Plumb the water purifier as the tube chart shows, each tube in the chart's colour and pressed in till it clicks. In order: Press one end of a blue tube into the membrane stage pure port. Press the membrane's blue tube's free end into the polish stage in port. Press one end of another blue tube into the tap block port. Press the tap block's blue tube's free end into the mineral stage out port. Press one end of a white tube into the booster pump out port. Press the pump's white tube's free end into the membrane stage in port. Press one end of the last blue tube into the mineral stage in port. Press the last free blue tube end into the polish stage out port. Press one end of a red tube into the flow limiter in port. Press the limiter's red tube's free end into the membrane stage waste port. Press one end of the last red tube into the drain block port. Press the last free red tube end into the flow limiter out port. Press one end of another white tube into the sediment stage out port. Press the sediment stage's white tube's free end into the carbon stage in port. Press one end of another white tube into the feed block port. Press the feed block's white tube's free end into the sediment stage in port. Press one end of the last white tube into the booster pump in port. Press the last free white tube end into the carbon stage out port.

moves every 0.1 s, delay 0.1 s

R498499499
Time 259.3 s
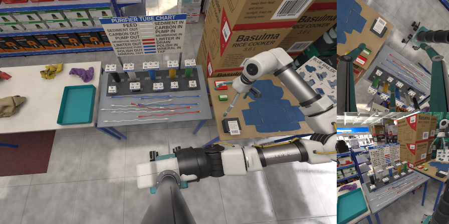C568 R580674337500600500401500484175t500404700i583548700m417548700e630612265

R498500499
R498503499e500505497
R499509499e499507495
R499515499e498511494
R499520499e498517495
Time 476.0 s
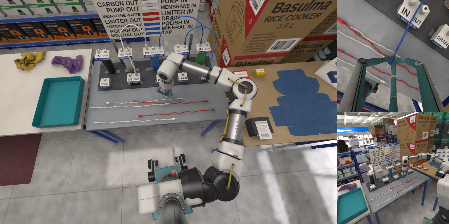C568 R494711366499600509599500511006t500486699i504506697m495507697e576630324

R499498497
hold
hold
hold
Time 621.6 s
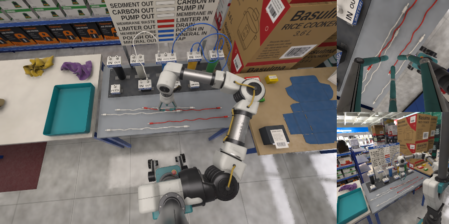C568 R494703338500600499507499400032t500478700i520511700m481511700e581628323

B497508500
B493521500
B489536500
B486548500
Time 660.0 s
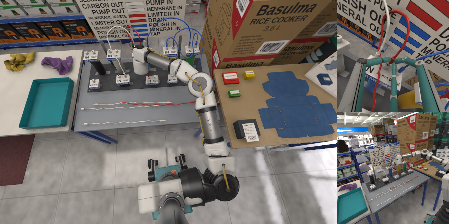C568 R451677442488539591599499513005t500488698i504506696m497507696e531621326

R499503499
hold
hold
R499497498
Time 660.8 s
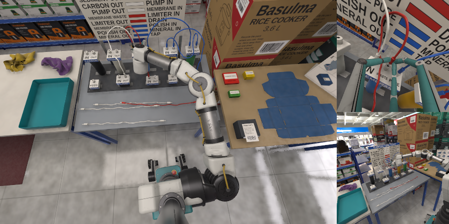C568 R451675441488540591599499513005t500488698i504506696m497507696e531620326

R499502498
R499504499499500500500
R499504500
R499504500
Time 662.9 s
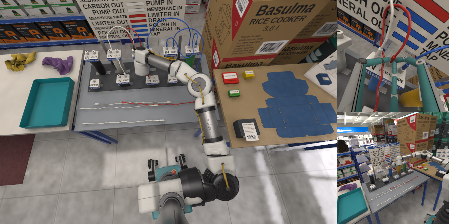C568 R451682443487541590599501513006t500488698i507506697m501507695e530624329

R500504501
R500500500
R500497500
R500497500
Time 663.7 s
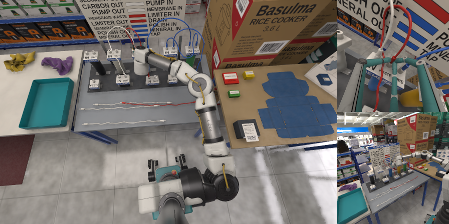C568 R451681441488543590599500513006t500488698i506507697m499507696e531623327

Rt500499500i501500500m500501500
Rt500499500i501500500m499501500
Rt500498500i501500500m499501500
R500498500t500499500i502500500m499501500
Rt500495500i506502500m494503500
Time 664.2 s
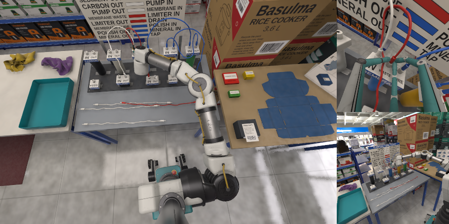C568 R451681441488543590599500513011t500485698i508509697m497509697e531623327

Rt500492500i510503501m488503501
Rt500491501m487502502
Rt500495501i505501501m491501502
R499498496t500498501i502500501m495500501
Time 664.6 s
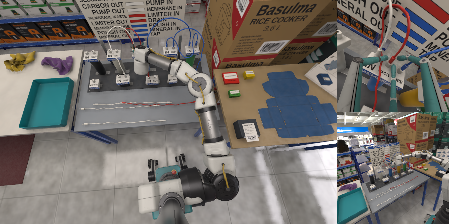C568 R452681441488543590599500513029t500477698i518511698m485511698e531623327

R500493486t500499501m496500501
R502488473500500499500m496500501
R505483456498499497500t500500501m497500501
R507482443496497493500m499500500
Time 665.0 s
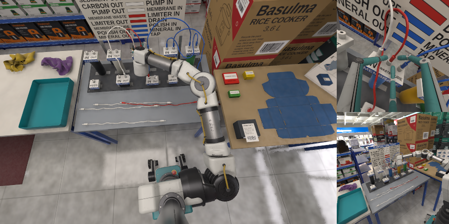C569 R452679436488543590599500513032t500476700i519511699m481511699e533620326

R508485436492495488500t500501500e524464488
R509489433490493485500
R509491432488491482500
R511494433487490482500
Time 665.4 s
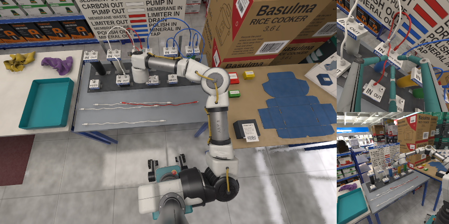C568 R455674416489551585597489520032t500477700i519511699m480511699e540608323

R516496439487489482500
R523500446487488482500
R534505456487488483500
R543510465487487483500e542494493
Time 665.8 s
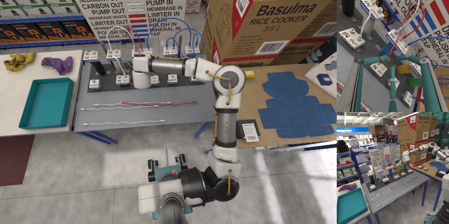C568 R461674396490564576590473534032t500477700i519511699m480511699e549600319

R552514474487487484500e550501494
R558517480486486485500e552506494
R561518483486486486500
R562519485486485486500
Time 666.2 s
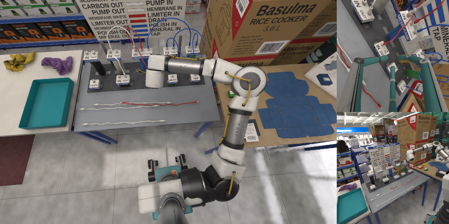C568 R478680386492576564578465552032t500477700i519511699m480511699e564599316

R562519485487484487500
R562519485487484487500
R562519485487484488500
R562519484487484489500e548520484
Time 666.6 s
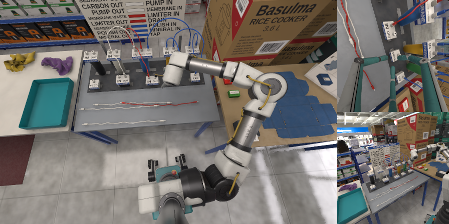C568 R499688381493586551561463570032t500477700i519511699m480511699e582604313

R562520485486483490500e547521482
R562520485486482490500
R562520485486482491500
R562519485487482491500
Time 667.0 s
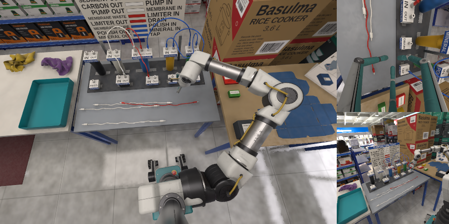C568 R519695375495593536542469585032t500477700i519511699m480511699e598610306

R562520485487482492500
R562520485487482493500e532522480
R560523486486481494500
R556526487486481494500
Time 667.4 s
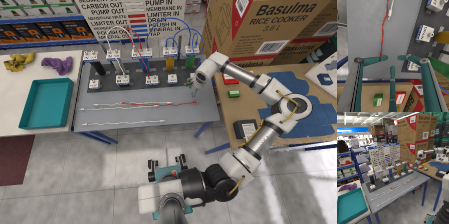C568 R540702369497598521521480596032t500477700i519511699m480511699e610618300

R543538490486482495500
R529549494488483496500
R514550497490486497500e496529513
R505543499493490498500e494525514
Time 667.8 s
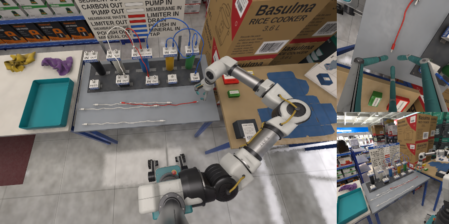C568 R554716366499600505500495600032t500477700i519511699m480511699e615626297

R501526499496494499500e495517510
R500512499e497507505
R499502499
hold
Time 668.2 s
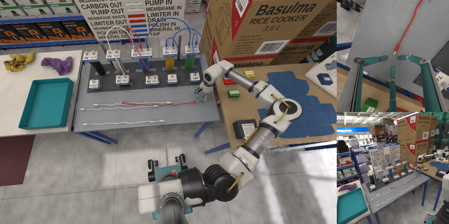C568 R555725365500600500493500600032t500477700i519511699m480511699e614631300

hold
hold
R490506499500498500500
R481514499500496500500
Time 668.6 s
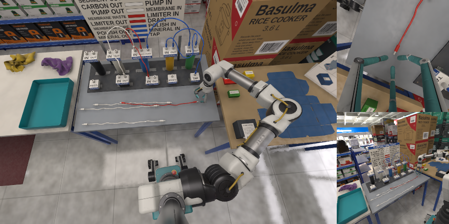C568 R555725365500600500493500600032t500477700i519511699m480511699e613631301

R474523499500494500500
R474527500500494500500
R481526499500495500500
R490521499
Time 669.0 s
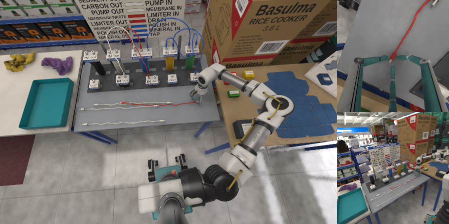C568 R547733365500600499487501599032t500477700i519511699m480511699e609633305

R496513499
hold
hold
R499501499m501500500
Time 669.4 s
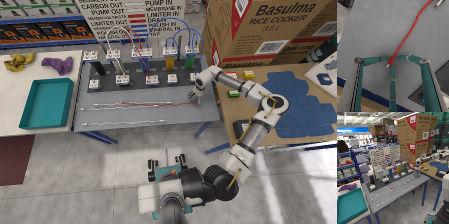C568 R546737366500600499485501599032t500477700i519511699m480511699e607635308

Rt500501499
Rt500501500
Rt500505500i497498500m504498500
hold
Rt500505500i497498500
Rt500505500i497498500m504498500
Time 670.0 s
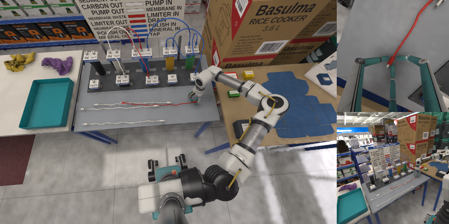C568 R546737366500600500485500599026t500480699i516510699m483509699e607636308

Rt500505500i497498500
Rt500505500i497498500m504498500
Rt500505500i497498500m504498500
Rt500501500i496498500
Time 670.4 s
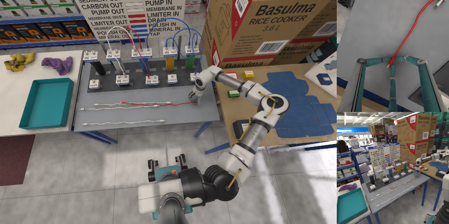C568 R546737366500600499485501599019t500484700i513508699m486508699e607636308

Rt500504499i497498499m503498499
Rt500512496i488493495m510493495
Rt500519493i480488491m518488492
Rt500521492i479486490m518488491
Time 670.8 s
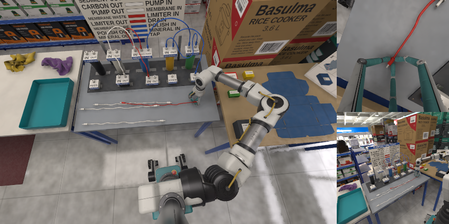C568 R546737366500600499485501599011t500485699i509507698m492506697e607636308

R499500499501500496500t500521492i488486493m514487493
R496501498502500488500t500520493i490486494m513487494
R494501498504500481500i490485494m512486494
R493502498504500477500i491485494
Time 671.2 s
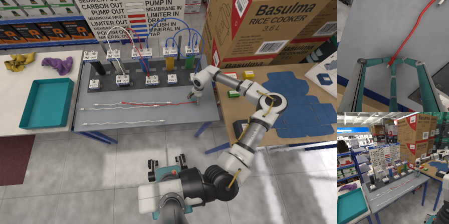C568 R546737366507600500485501599006t500486699i504506696m495506697e605635309

R493502498504500476500e456492527
R494503498504500476500i492483494m512485493e455497526
R494504498504500475500e453501525
R495504498504500475500i493483495m511485494e449501524
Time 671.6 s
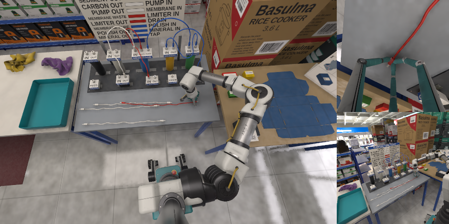C568 R546737365533594504485501599006t500486699i504506696m494505697e592631318

R495505498504500475500
R495505498505500475500i495483496m510485494
R496505498504500479500
Rt500521492i497482496
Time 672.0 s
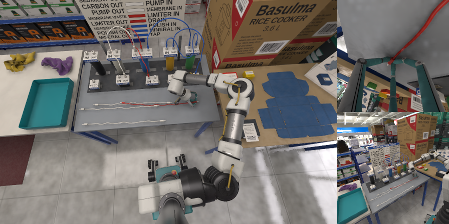C568 R546737365557582508485500599006t500486699i503505696m494505697e575631325

hold
Ri499482496m509485493
hold
hold
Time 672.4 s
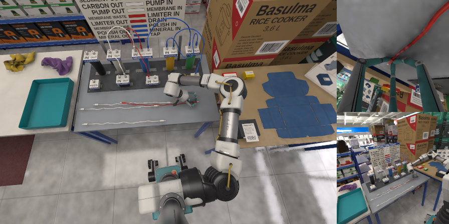C568 R546737365563577509485500599006t500485699i503505696m494504697e568631328

R501491498505503500500t500537483i487476490m520478487
R501480498510506502500t500545477i478470482m530473479
R500469499516509503500t500546476i477469482m531472478
R497464500519510505500t500540481
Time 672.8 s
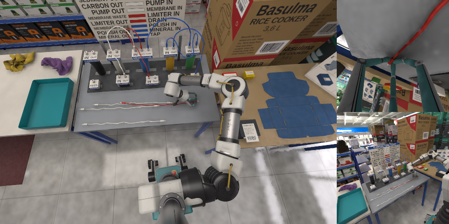C568 R546734365563577512489494599004t500486698i503505696m495505697e569630326

R492469502520511505500i478468482m529471479
R488475506520512505500
R484481508520512506500i479468483
R482485510520512507500
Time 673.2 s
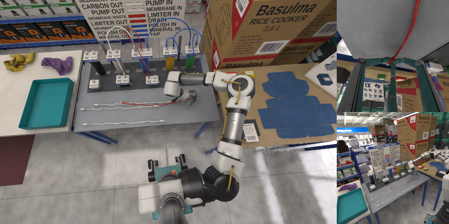C568 R543724367560577522502471596004t500486698i503504696m495504697e572623324

R481487511520511507500
R480488511520511508500i480468483m527471480
R479488512520511508500
R479488511520511509500t499540480i481467483m526471480
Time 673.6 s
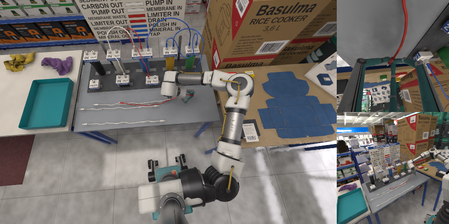C568 R537720372558576531518451585004t500486698i503504696m495504697e569621324

R480489512520511509500
R480489511520511510500i482468484m526470480
R480489512520511510500e491496501
R480489511519510510500
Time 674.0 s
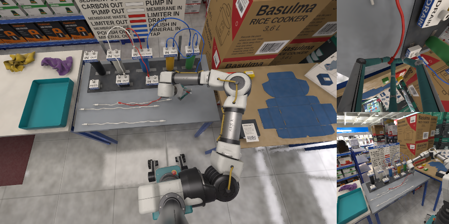C568 R531717377554573541534436569004t500485698i504503696m496504697e566620325

R480489512519510511500i482470484m524470480
R480489511519510511500
R480489511519510512500
R480489511519510512500i482470485m523469480
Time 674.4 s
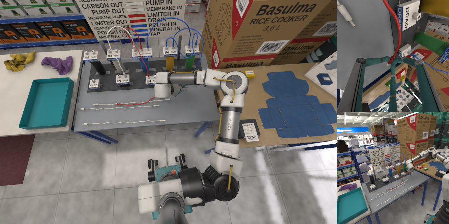C568 R524713382551570550549428549004t500485698i504503696m496503697e563619325

R480489511518510513500
R480489512518509513500
R480489512518509513500
R480489512518509513500
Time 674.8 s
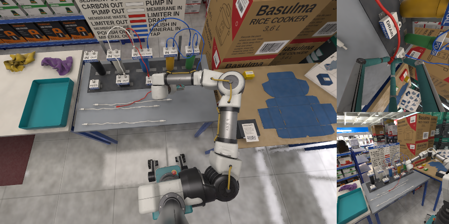C568 R518710386548565559564428528004t500485698i504503696m495503697e560620326

R481489512518509514500
R480489512518508515500
R480489511518508515500
R480490511518508515500
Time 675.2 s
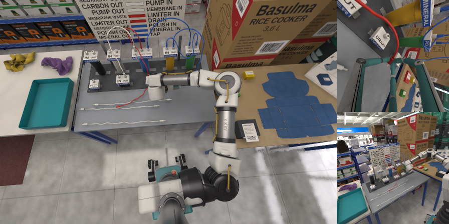C568 R511706391544560567577436506004t500485698i504503696m496503697e557621327

R480490512518508515500
R481490513517507516500
R484492514517507516500
R488495515517506516500
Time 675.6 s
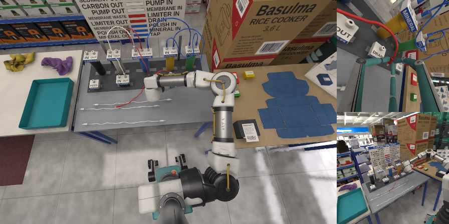C568 R505703396540553574587452487004t500485698i504503696m496503697e553622328

R492499517517506516500
R497502520517506517500
R502506523516505517500
R506510524516505518500t500542479
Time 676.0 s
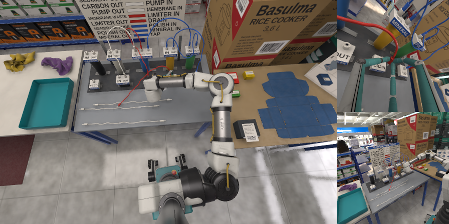C568 R502703403537546581592472473004t500485698i504503696m496503697e553626329

R509511525516504517500
R509513523514504516500
R506515516510502511500
R503517508506501507500
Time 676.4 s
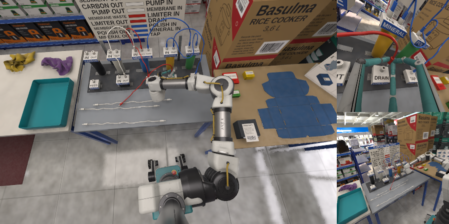C568 R505706412533538586594495466004t500485698i504503696m496503697e556633330

R501512503
hold
hold
hold
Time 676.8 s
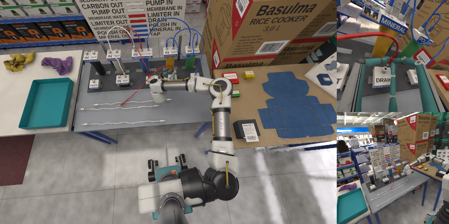C568 R505710414532536587594501465004t500485698i504503696m496503697e556637330

R499499498
hold
hold
R499504498500500499500
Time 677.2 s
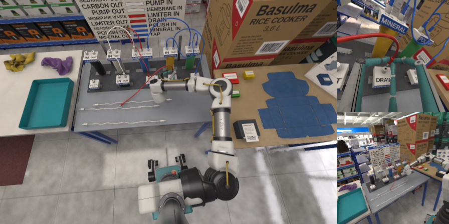C568 R505710413532536587594500465004t500485698i504503696m496503697e556637330

R500509497
R500512497500500498500
R500512498500500499500e495506501
R500509500
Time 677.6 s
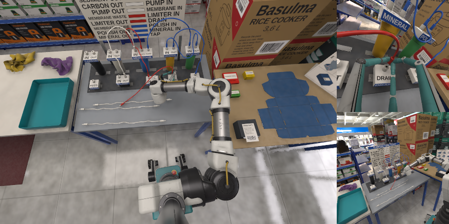C568 R506714413533536587594499465004t500485698i504503696m496503697e555638330

R500506502
R500505501
R500504499
R499503499
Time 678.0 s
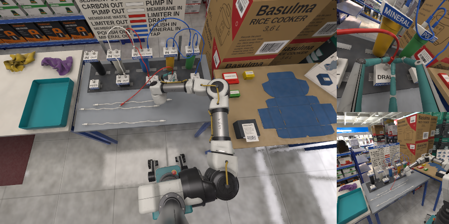C568 R506716414533536587594499465004t500485698i504503696m496503697e554639331

R499502499
hold
hold
R500506498
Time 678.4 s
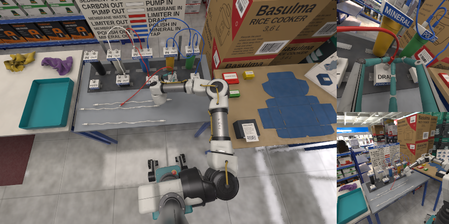C568 R506717414533536588594499465004t500485698i504503696m496503697e554640331

R501510498
R501514498
R500515498
R500517498t500543479m521470482
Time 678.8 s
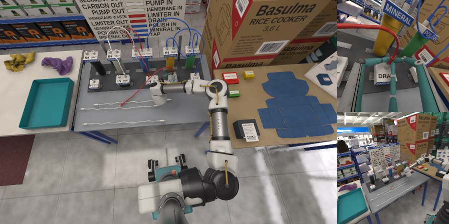C568 R506718414533535588594500465004t500484698i505503696m497503696e554641332

R500519499
R501517499t500540482i459478474m533478476
hold
hold
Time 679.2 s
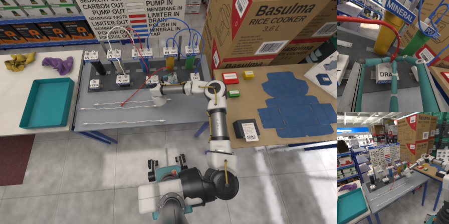C568 R505721415532535588594500465006t500488696i510504698m504505694e553644333

Rt500532487i457477474m526477480
Rt500527490i463480479m520480485
Rt500522493i469483484m515483489
Rt500517495i475487488m509487493
